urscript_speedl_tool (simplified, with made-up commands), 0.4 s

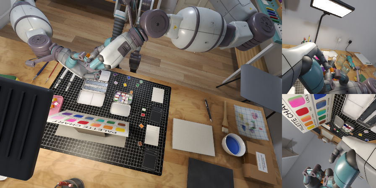R -101 422 335, 73 -64 -23, 60 77 -21, 8, tips 24 37 133, 26 78 135, 9 54 92. L -116 403 337, -75 64 16, 21 0 98, 2, tips 25 -42 133, 27 -73 135, 9 -56 79. Base. Camera 654, 15 87 47, 99 -17 0

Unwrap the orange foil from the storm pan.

right: speedl(in_tool([-0.004, -0.062, 0.004, 0.00, 0.00, 0.00]), a=5)
right: rq_move(238)
right: set_thumb([0.000, 0.000, 0.000])
right: set_index([0.000, 0.000, 0.000])
right: set_middle([0.000, 0.000, 0.000])
left: speedl(in_tool([0.000, 0.000, 0.000, 0.00, 0.00, 0.00]), a=5)
left: rq_move(255)
left: set_thumb([0.000, 0.000, 0.000])
left: set_index([0.000, 0.000, 0.000])
left: set_middle([0.000, 0.000, 0.000])
set_base([0.000, 0.000, 0.000])
